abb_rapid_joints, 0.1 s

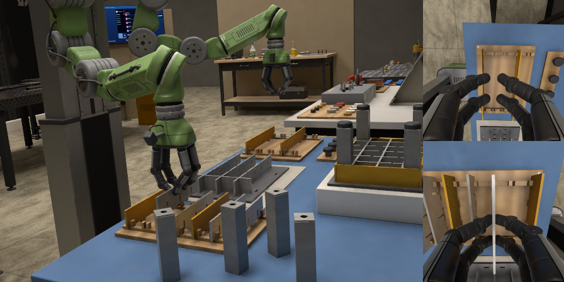R joints 22 -14 65 50 136 126 -68, 470 -359 86, 1 0 -100, -100 -2 -1, 0, tips 18 -6 146, 18 7 146, -18 7 146, -18 -6 146. L joints 33 -17 82 49 118 151 -96, 425 424 195, 0 0 -100, 100 0 0, 10, tips 19 13 147, 18 -13 146, -18 -12 146, -18 13 147. Torso joints 793. Base. Camera 988 -1152 385, -46 86 -21, 89 46 -7
T_ROB_R: MoveAbsJ [22.5,-14.2,65.0,50.5,135.7,125.6,-67.8], vmax, fine, tool0;
T_ROB_R: g_MoveTo 0.0;
T_ROB_R: Set_thumb [18.4,-5.8,146.0];
T_ROB_R: Set_index [18.4,7.1,146.1];
T_ROB_R: Set_middle [-18.4,6.6,146.2];
T_ROB_R: Set_ring [-18.4,-6.3,145.5];
T_ROB_L: MoveAbsJ [33.4,-17.4,82.3,48.8,117.5,150.7,-95.7], vmax, fine, tool0;
T_ROB_L: g_MoveTo 9.7;
T_ROB_L: Set_thumb [18.6,12.8,146.6];
T_ROB_L: Set_index [18.4,-12.9,146.5];
T_ROB_L: Set_middle [-18.4,-12.3,146.2];
T_ROB_L: Set_ring [-18.4,12.7,146.7];
Set_torso [793.1];
Set_base [0.0,0.0,0.0];

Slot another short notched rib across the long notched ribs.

T_ROB_R: MoveAbsJ [17.3,-18.9,71.9,51.4,131.9,131.4,-75.0], vmax, fine, tool0;
T_ROB_R: Set_thumb [18.4,26.8,122.8];
T_ROB_R: Set_index [18.4,-36.2,110.5];
T_ROB_R: Set_middle [-18.4,-37.1,109.3];
T_ROB_R: Set_ring [-18.4,35.7,111.6];
T_ROB_L: MoveAbsJ [33.4,-17.3,82.3,48.8,117.6,150.6,-95.7], vmax, fine, tool0;
T_ROB_L: g_MoveTo 9.9;
T_ROB_L: Set_thumb [18.6,12.1,146.4];
T_ROB_L: Set_index [18.4,-12.7,146.6];
T_ROB_L: Set_middle [-18.4,-11.7,146.0];
T_ROB_L: Set_ring [-18.4,12.2,146.7];
Set_base [0.1,0.1,0.0];
